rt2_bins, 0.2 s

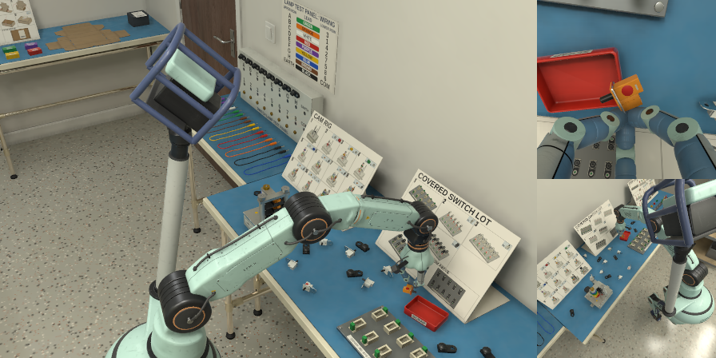R 629 157 87, 9 4 -100, -3 100 4, 0, tips 0 -6 146, 7 5 147, -7 3 146. Base. Camera 88 -1042 1284, 7 83 -55, 100 -9 -1

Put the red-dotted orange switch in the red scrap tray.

0 139 111 131 131 130 53 255 128 128 128 128 128 128 128 128 128 128 128 128
